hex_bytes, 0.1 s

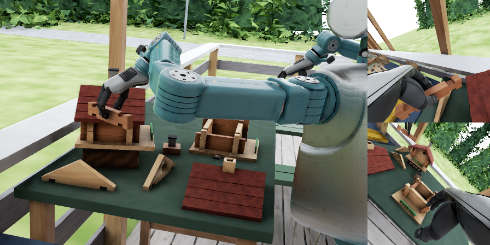R 404 275 1482, 0 100 1, -99 0 15, 61, tips 15 9 125, 21 85 126, 4 84 125. L -175 285 1090, -27 93 26, 70 0 71, 13, tips 15 -33 124, 21 -62 125, 4 -62 125. Base. Camera 497, 2 27 96, 100 -8 0

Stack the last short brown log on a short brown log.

8008008008008008005D28008008008008008008008008008548F578C787809939FED800800800800800800800800800800800800
